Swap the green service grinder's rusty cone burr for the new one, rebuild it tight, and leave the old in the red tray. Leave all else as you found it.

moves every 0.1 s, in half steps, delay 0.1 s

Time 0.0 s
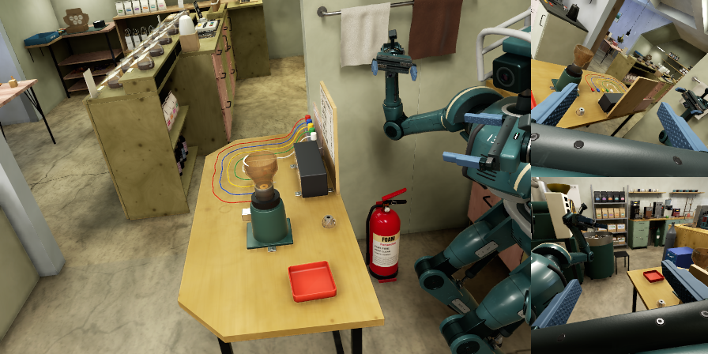C531 R588608566481506402404479517110e606680620 L589607451426507567561465571110e617672387

hold
R500496500 L500496500
R500486500e500486500 L500486500e500486500
R500474500e500474500 L500474500e499474502
R500462500e500462500 L500462500e500462500
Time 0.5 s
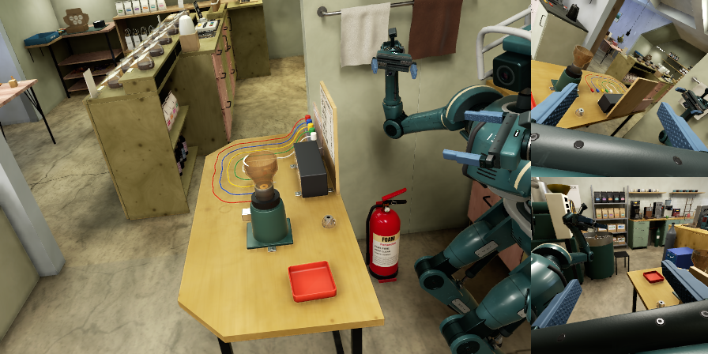C531 R588605566481506402404479517110e606676620 L589604451426507567561465571110e617669387

R500454500e499454502 L500452500e503452495
R500450500e499450502 L500450500e503448495
R500454500e500454500 L500456500e501454498
R500456500e500456500 L500456500e500456500
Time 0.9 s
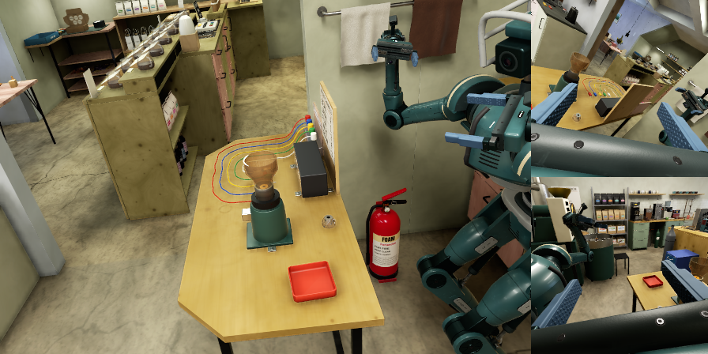C531 R588595566481506402404479517110e606666621 L589594451426507567561465571110e617659386

R500458500e500458500 L500458500e498458501
R500460500e500460500 L500458500e500460500
R500460500e500460500 L500460500e500460500
R500460500e500460500 L500462500e500462500
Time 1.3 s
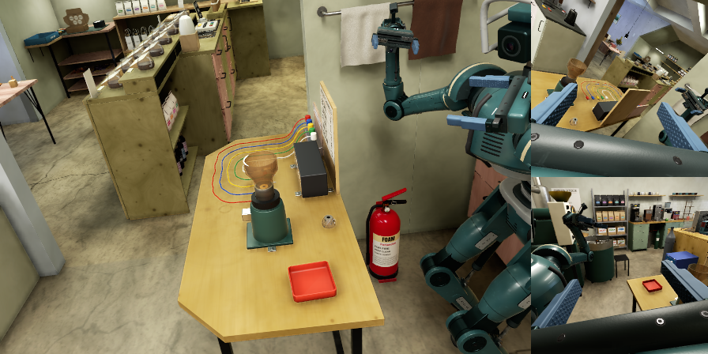C531 R588585566481506402404479517110e606657621 L589584451426507567561465571110e617649386

R500462500e500462500 L500462500e500462500
R500464500e502464499 L500462500e499464502
R500460500e500460500 L500460500e500460500
R500460500e500460500 L500462500e500462500
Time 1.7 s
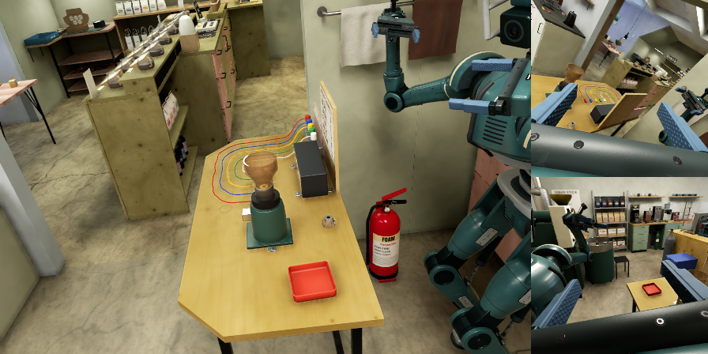C531 R588578566481506402404479517110e606650621 L589577451426507567561465571110e617643386

R500464500e501464498 L500464500e499464502
R500472500e503472495 L500472500e496474509
R500486500e503484495 L500484500e498488507
R500496500
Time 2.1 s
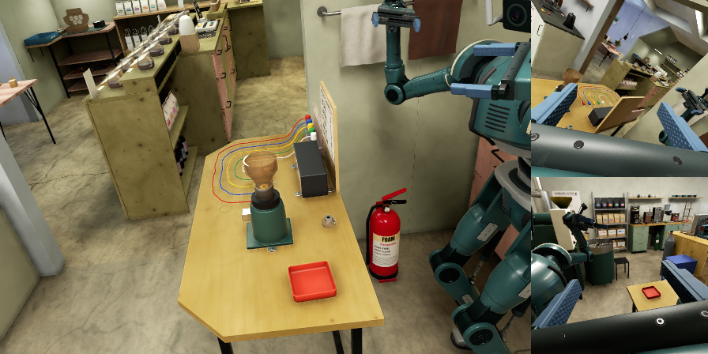C531 R588571566481506402404479517110e606643620 L589570451426507567561465571110e617636387

hold
hold
hold
hold
L500500500 B503501497
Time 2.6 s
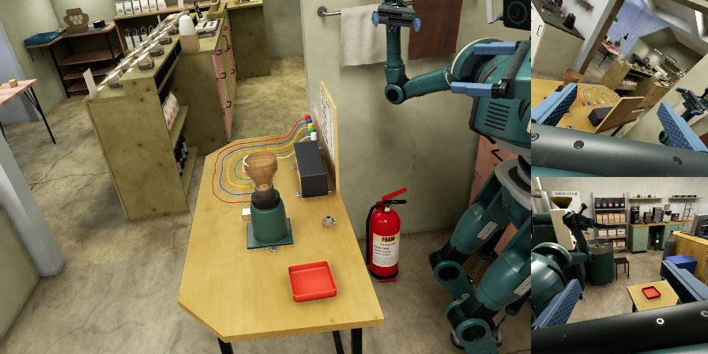C531 R588571566481506402404479517110e606642620 L589570451426507567561465571110e617635387

B512505487
B526510472
B538515459
B548519449
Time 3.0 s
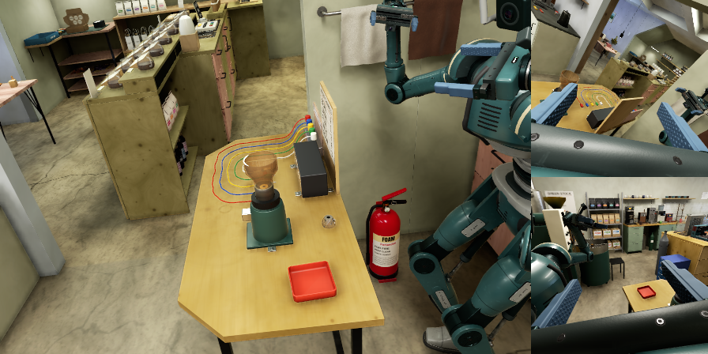C531 R583571568474506404405478525110e605642620 L575570453431507573567465566110e598635387

B554520443
B557521439
B555520440
B550518446
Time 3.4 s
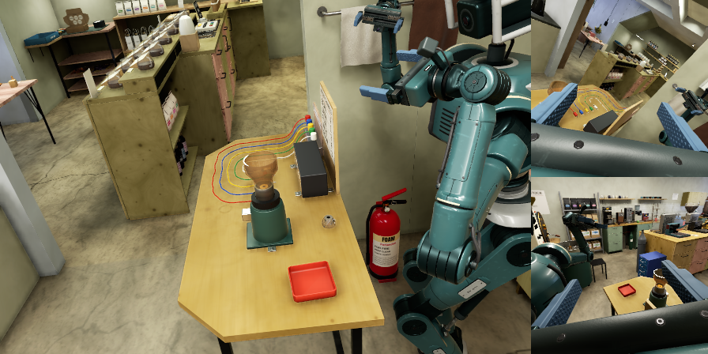C531 R570571573457506410411479541110e602642621 L542570462446507584577465553110e553635393

B542515455
B531512467
B517507481
hold
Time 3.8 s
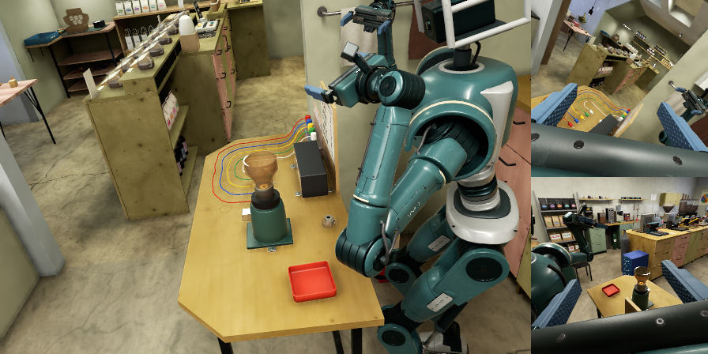C531 R563571578448506415416479550110e600642622 L523570470455507589582465545110e530635399

hold
hold
hold
hold
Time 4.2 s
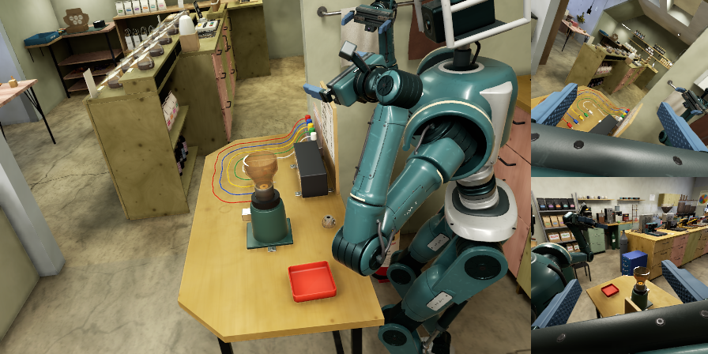C531 R564571578448506415416479550110e600642622 L524570470455507589582465545110e527635400

hold
hold
hold
L499500502
L497502505499502498500
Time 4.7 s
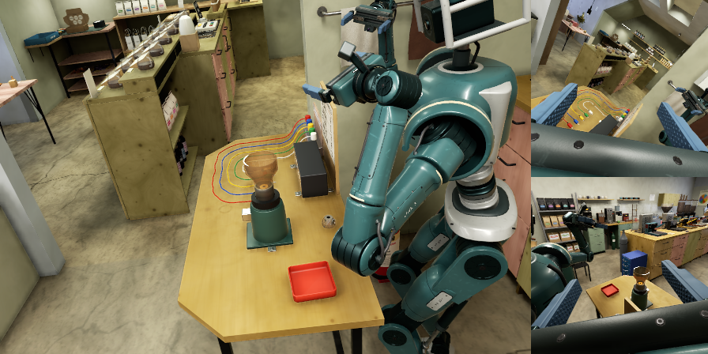C531 R563571578448506415416479550110e600642622 L524570470455507589582465545110e527635400

L494502510497502497500e493496504
L489504513496504493500e491492506
L486504518494504491500e488490508
L485506523494506491500e488488509
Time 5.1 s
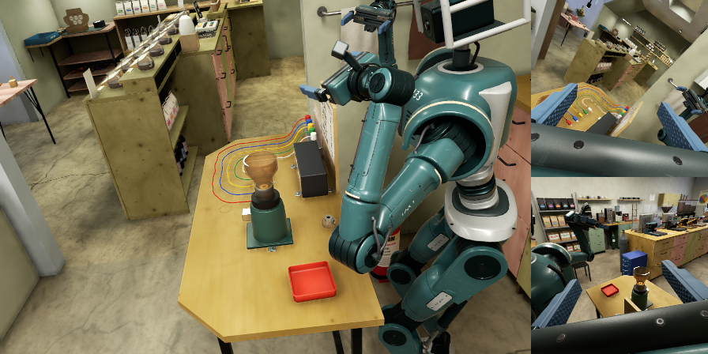C531 R563571578448506415416479550110e600642622 L522571473457510590582463543110e526634401

L483508528493506489500e487486512
L480512532491506488500e485484512
L477516537488506487500e483480515
L476518542486506485500e481478515
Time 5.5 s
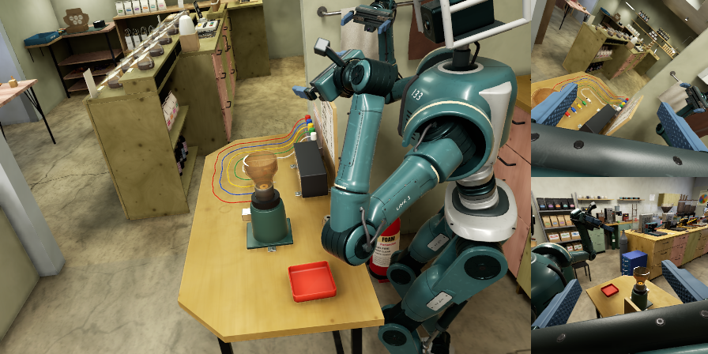C531 R563571578448506415416479550110e600642622 L518573479463520591581459542110e523631403

L475522544484506486500
L475526546482504486500
L474532549479502485500
L471536547477500485500e483470515
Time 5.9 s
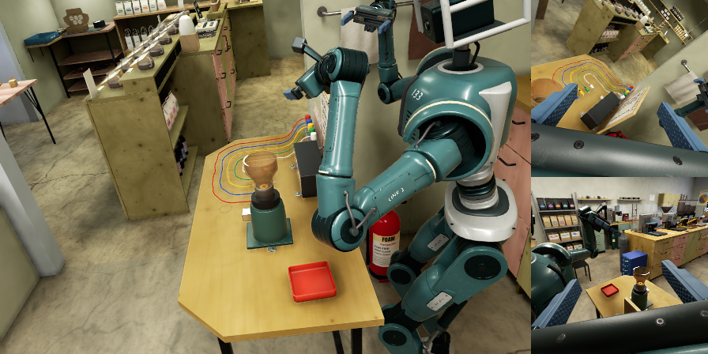C531 R563571578448506415416479550110e600642622 L512578489469536588578456545110e519626407

L470542548477500485500e489464511
L469546546475498486500e487466514
L468550542473496487500e486464518
L466554536472494489500e488464518
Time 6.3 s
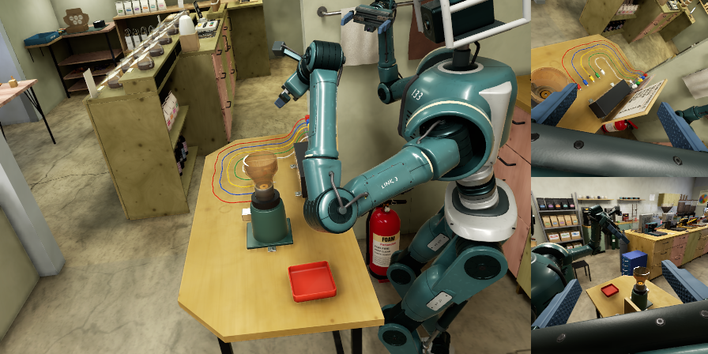C531 R563571578448506415416479550110e600642622 L505589501474557578572457555110e515617411

L465556530470492490500e490462515
L465556522471490491500e491460513
Re500502500 L463558516471488493500e495464512
L461558509471488493500e495464514
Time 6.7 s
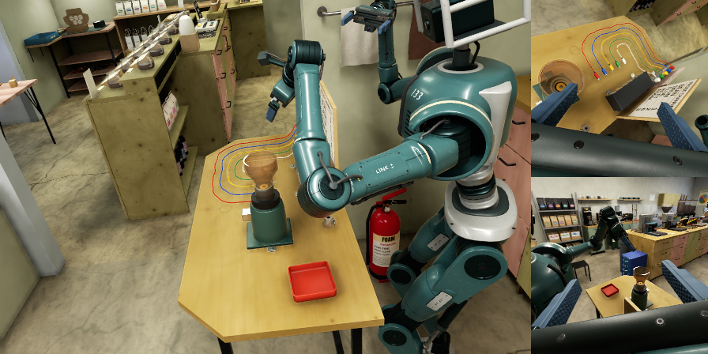C531 R563571578448506415416479550110e600642622 L497601506473574561564466569110e513609414

L461556502472488495500e497464511
L461552494472486497500e498468509
L461546488475484499500e500466508
L464542483477486498500e502470506
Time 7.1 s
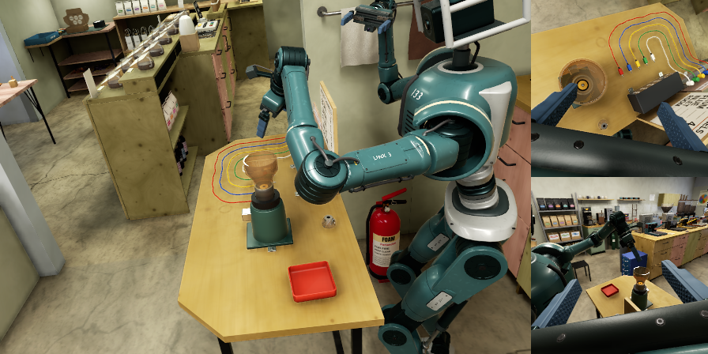C531 R564571578448506415416479550110e600642622 L489612505471585544557479579110e512603416

L466538480479486499500e502474506
L467532478479486499500e502474506
L471526479482488501500e502476506
L476522480486490502500e502484501
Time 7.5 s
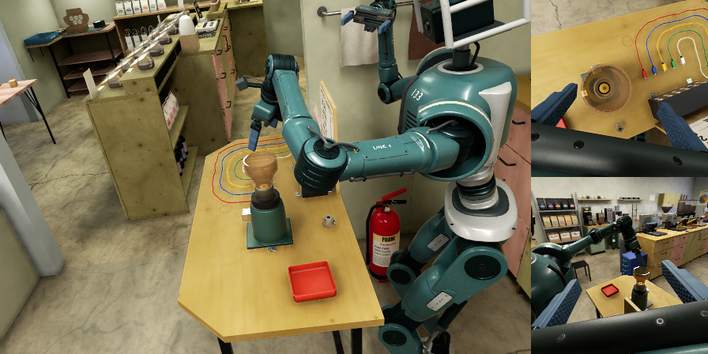C531 R563571578448506415416479550110e600642622 L481620501468591526548492587110e513597417

L480518481488492501500e502486501
L485512483492492500500e502492499
L491508490494494502500e501494502
L494504493496498501500e501494502
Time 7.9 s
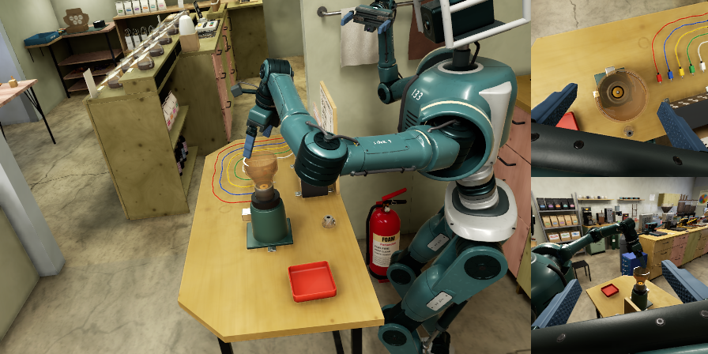C531 R563571578448506415416479550110e600642622 L477623497466593516542499591110e513594418

L498500499
hold
hold
L501510510500502500500
L501522520500504500500
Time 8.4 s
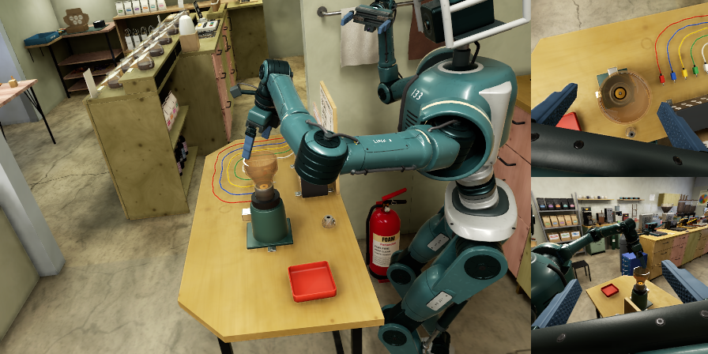C531 R563571578448506415416479550110e600642622 L477623497466593516542500591110e513593418

L503538518
L503552512502502499500
L502558506
L501558502500502500500
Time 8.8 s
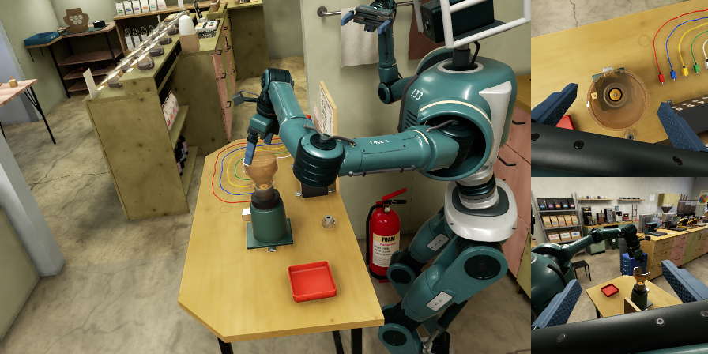C531 R563571578448506415416479550110e600642622 L477631500466593517544500590110e512597419

L500548500
L500536500
L500520500
hold
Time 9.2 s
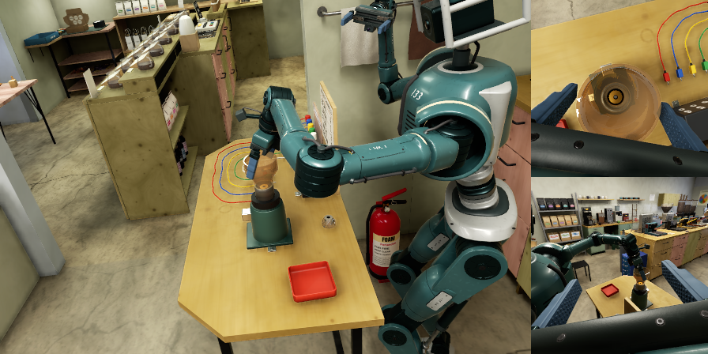C531 R563571578448506415416479550110e600642622 L478642501467593517545500589110e512601418

hold
hold
L500500500500500500479
hold
hold
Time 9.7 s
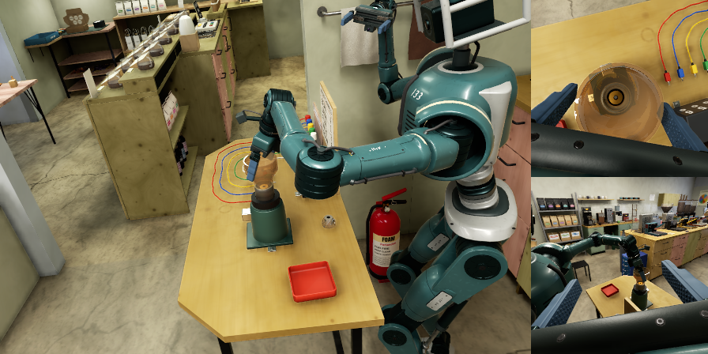C531 R563571578448506415416479550110e600642622 L478642501466593517545500589108e512602418

hold
hold
hold
L500490500
L500474500
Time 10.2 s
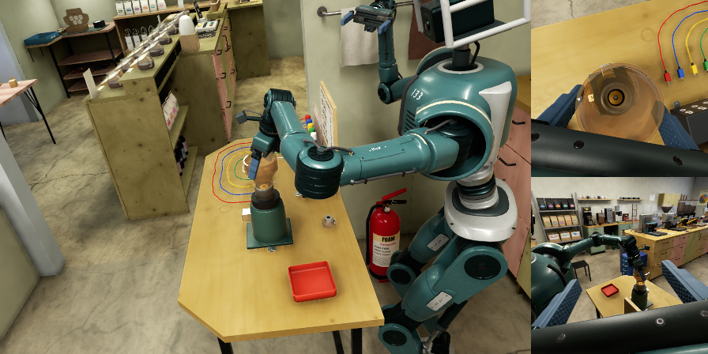C531 R563571578448506415416479550110e600642622 L478642501466593517545500589093e512601418

L497456497500498500500
L490442494
L477452484500496500500
L458478468500494500500
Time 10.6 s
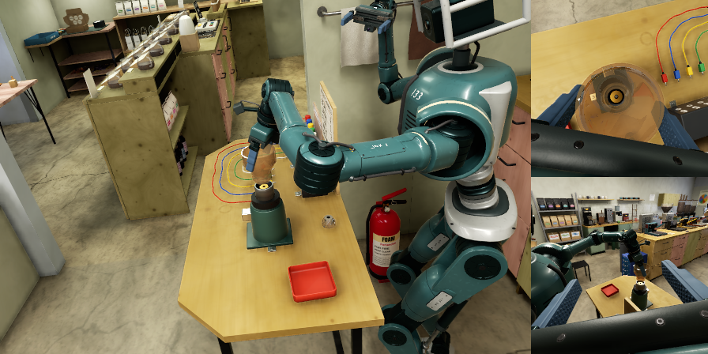C531 R563571578448506415416479550110e600642622 L477634500466593517544500590093e512598419

L440512456500492500500
L428546449500488500500
L427570445500486500500e506528478
L429582447501486502500e505526482
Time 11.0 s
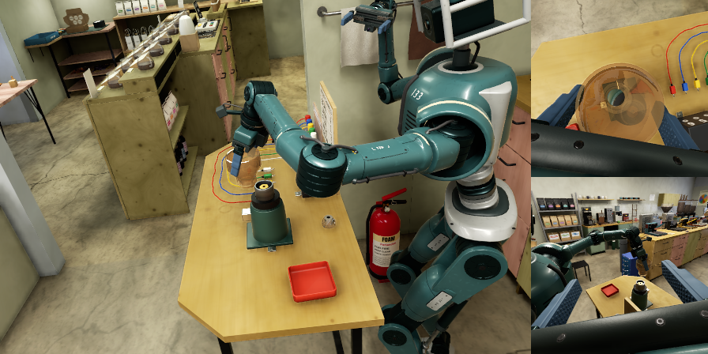C531 R564571578448506415416479550110e600642622 L465636491466593514538500592093e513600416

L435588451501486502500
L440594454499484502500
L447600458499484502500
L453604465500486500500
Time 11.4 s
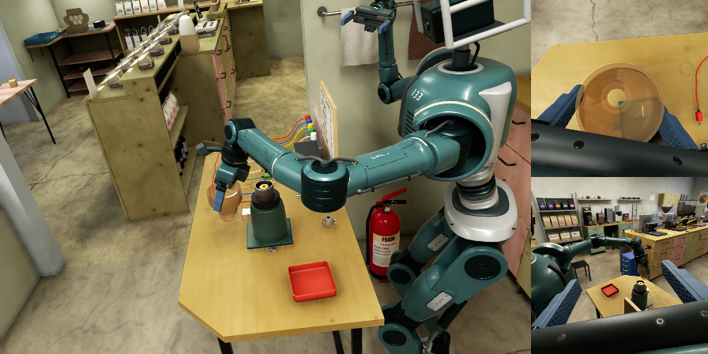C531 R563571578448506415416479550110e600642622 L450655480464593510527500596093e514607413

L463602473500490500500
L474596482501492502500
L487578489501494502500
L495552497
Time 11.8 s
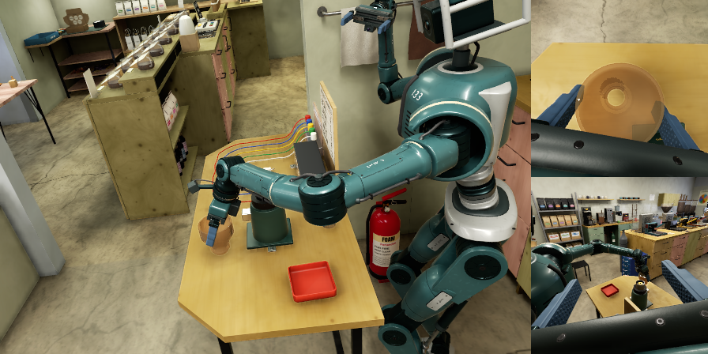C531 R563571578448506415416479550110e600642622 L442677474463593507519500598093e513616415

L500530500
L500518500
L500510500
hold
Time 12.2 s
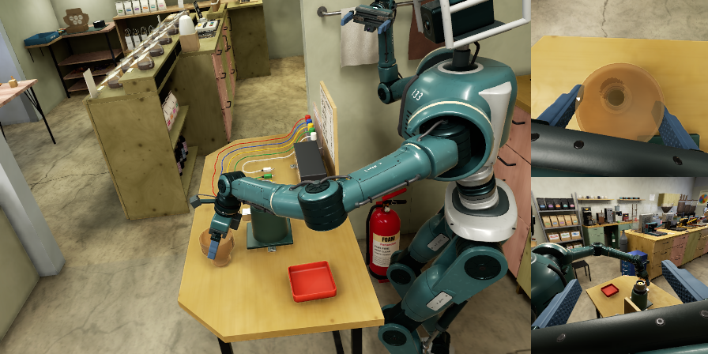C531 R564571578448506415416479550110e600642622 L441685474462592507518500598093e513620416

hold
L500500500
hold
hold
hold
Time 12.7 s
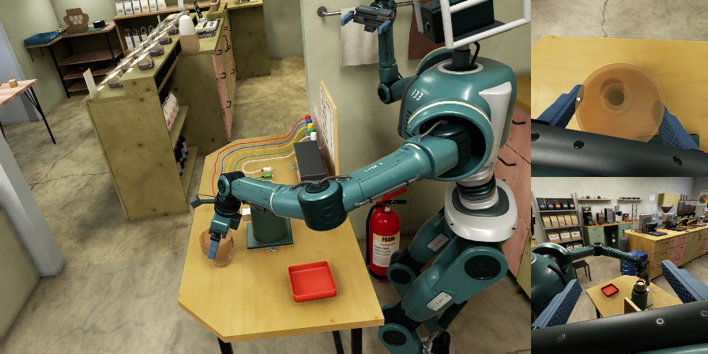C531 R563571578448506415416479550110e600642622 L441685474463592507518500598093e513620416

L498502501500500500517
hold
hold
hold
L502498499
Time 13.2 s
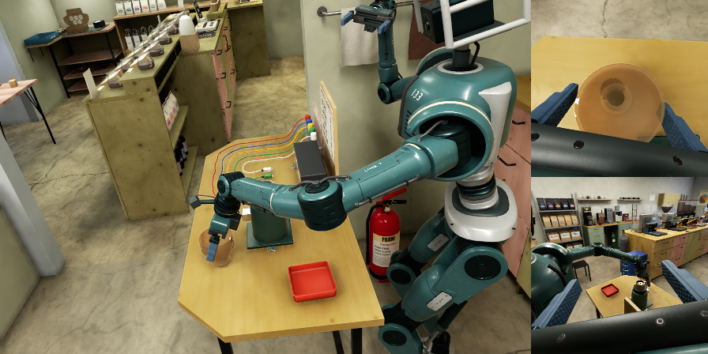C531 R563571578448506415416479550110e600642622 L441685474463593507518500598110e513620417

L502486499
L502470499
L502448501496508499500
L505430503491520498500
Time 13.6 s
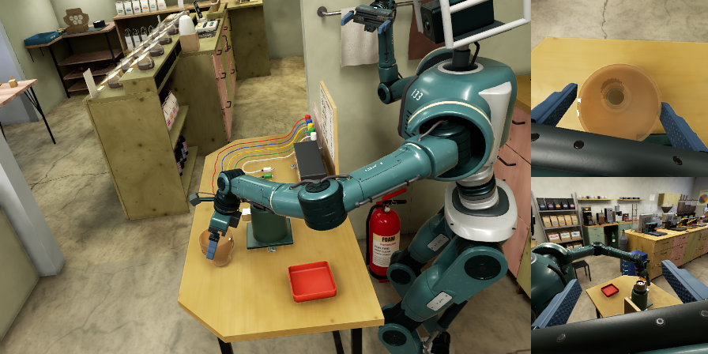C531 R563571578448506415416479550110e600642622 L441681474463593507519500598110e513617416

L510428508481548499500
L521438515470578498500
L528452519465592495500
L531462523465596495500
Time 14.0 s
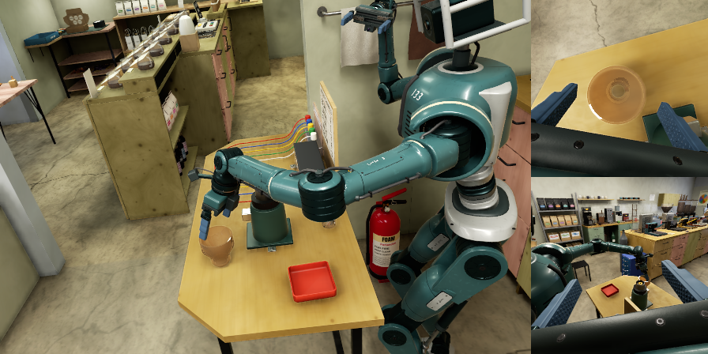C531 R564571578448506415416479550110e600642622 L444668475466594507551512585110e513612415

L531470523467598494500
L531474523469598494500
L531478523472598495500e497478511
L531480523474598495500
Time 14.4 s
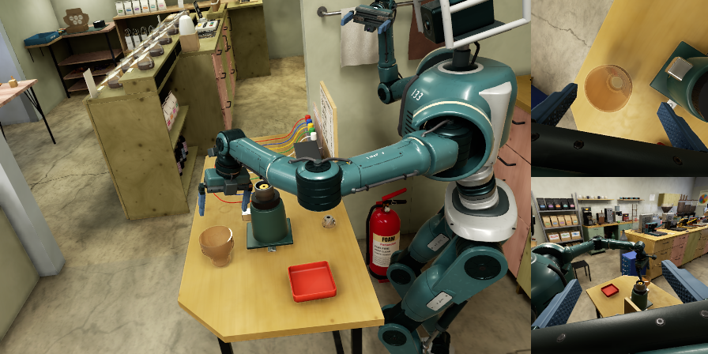C531 R563571578448506415416479550110e600642622 L451660481475597505596524516110e511607419

L531480521475600492500
L531484523477600492500
L533486522479600493500
L534486524481600493500
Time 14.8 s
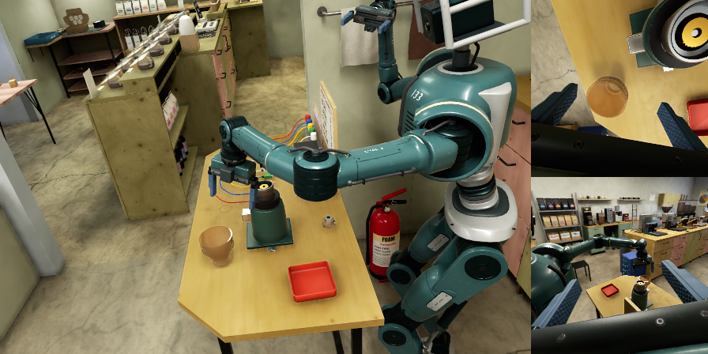C531 R563571578448506415416479550110e600642622 L458656486482598503580516442110e510604422

L534484526485600492500
L534486526485602492500
L536488525487600491500
L539488529489602491500e497488518
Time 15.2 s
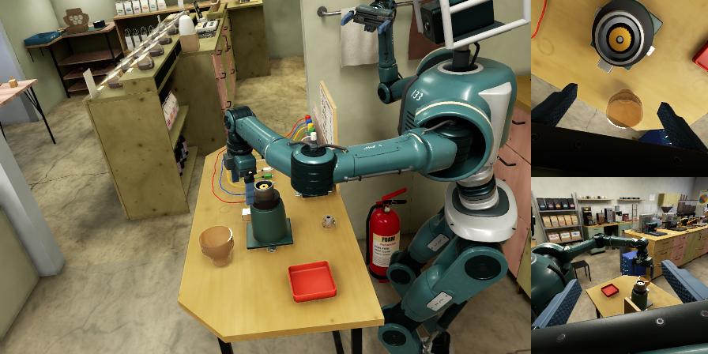C531 R563571578448506415416479550110e600642622 L465653490489599502527505404110e509603424

L543490530492602492500
L546494533494600491500
L541504530495582491500
L532510525498560492500
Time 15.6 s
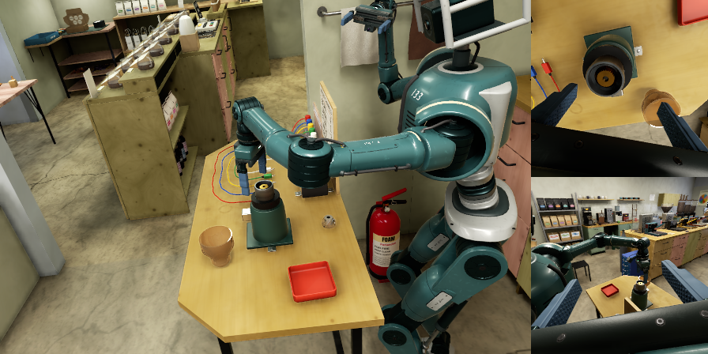C531 R564571578448506415416479550110e600642622 L475651498497600501447499415110e508602430

L518510514499534496500
hold
hold
hold
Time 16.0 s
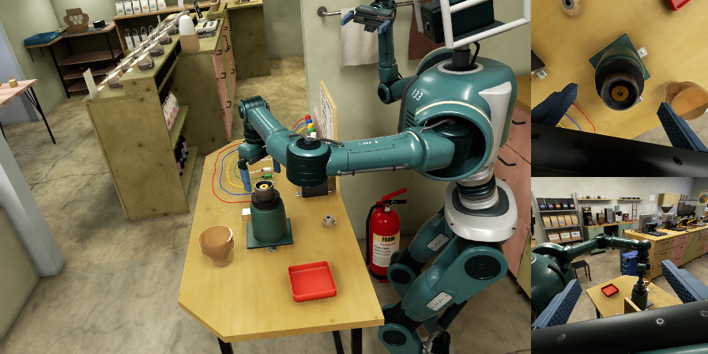C531 R563571578448506415416479550110e600642622 L479653500500600500430500429110e508603431

L500518500500510500500
L498538501500520500500
L498556499500518500500
L499562498
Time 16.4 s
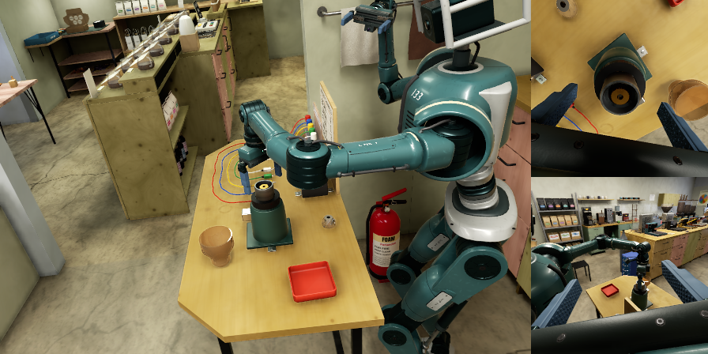C531 R564571578448506415416479550110e600642622 L478656500500600500425500434110e508605431

L500556500500502500500
L500544500
L500524500
hold
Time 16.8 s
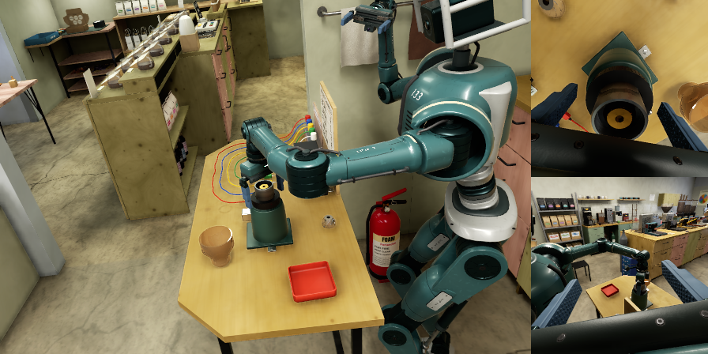C531 R563571578448506415416479550110e600642622 L478669500500600500422500437110e507610431

L500500500
hold
L500500500500500500460
L500500500500500500460
L500500500500500500460
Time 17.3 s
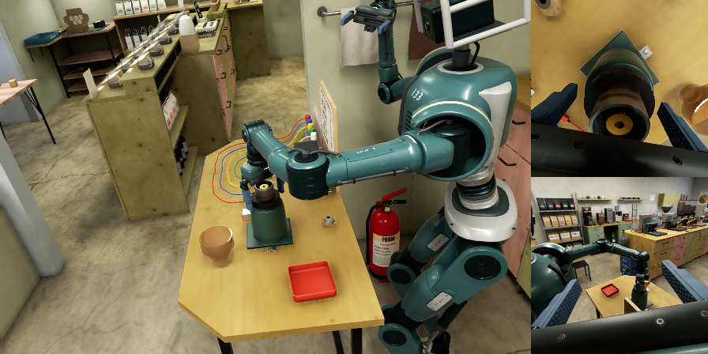C531 R563571578448506415416479550110e600642622 L478669500500600500422500437103e507610431

L500500500500500500460
L500500500500500500460
L500500500500500500460
L500500500500496500490
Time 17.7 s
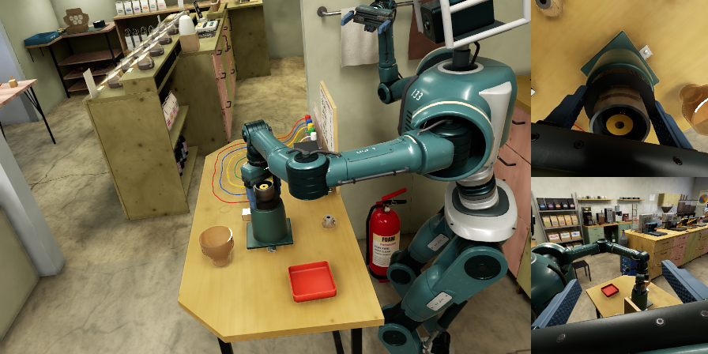C531 R563571578448506415416479550110e600642622 L478669500500600500422500437083e507610431

L500500500500472500490
L500498500500446500490
L500498500500420500500e498494501
L500498500500404500500
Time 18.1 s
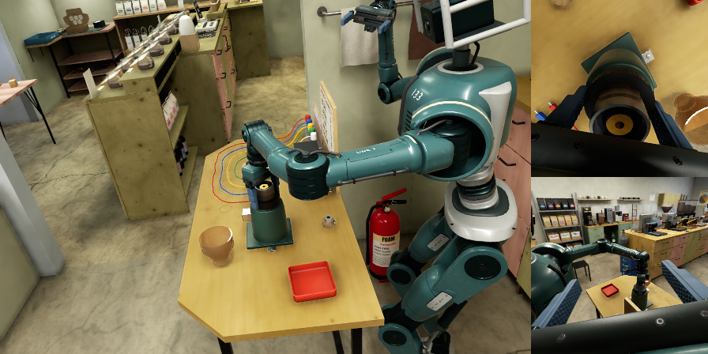C531 R563571578448506415416479550110e600642622 L478669500500600500437500422083e507611431

L500498500500396500500
L500498500500396500500
L500498500500396500500
L500498500500396500500e498496501
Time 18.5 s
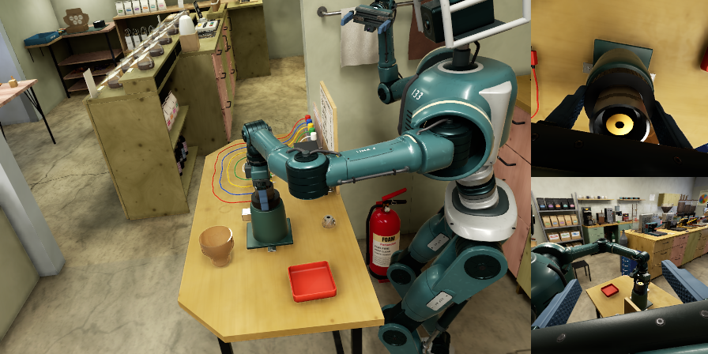C531 R563571578448506415416479550110e600642622 L478669500500600500516500401083e507610431

L500498500500396500500
L500500500500396500500
L500500500500396500500
L500500500500394500500
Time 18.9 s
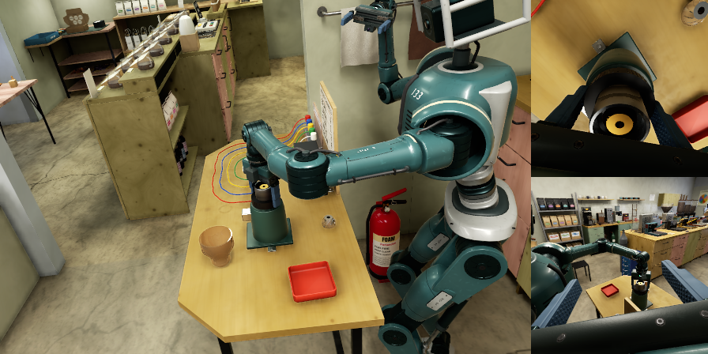C531 R563571578448506415416479550110e600642622 L478669500500600500575500433083e507610430

Re501500502 L500500500500394500500e501492502
L500500500500396500500
L498500501500396500500
L498500501500396500500
